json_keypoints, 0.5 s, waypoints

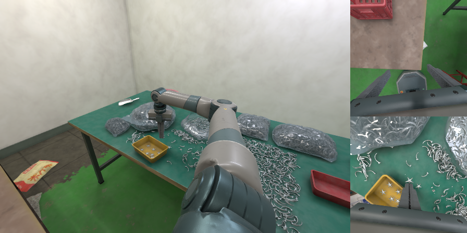R 454 -749 72, 0 -1 -100, -97 -25 0, 2. L 616 -32 280, 0 0 -100, 0 -100 0, 128. Camera 90 -87 609, 34 -81 -47, -92 -39 0
{"right": {"points": [454.6, -748.2, 191.9, 464.9, -746.4, 71.9, 444.0, -751.9, 72.0]}, "left": {"points": [616.7, -32.3, 400.5, 616.5, -106.0, 280.3, 616.3, 42.0, 280.6]}}

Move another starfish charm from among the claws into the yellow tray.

{"right": {"points": [507.4, -661.5, 160.1, 517.0, -660.9, 40.0, 497.0, -661.9, 40.1]}, "left": {"points": [616.4, -32.0, 400.5, 616.4, -105.9, 280.5, 616.2, 42.1, 280.6]}}
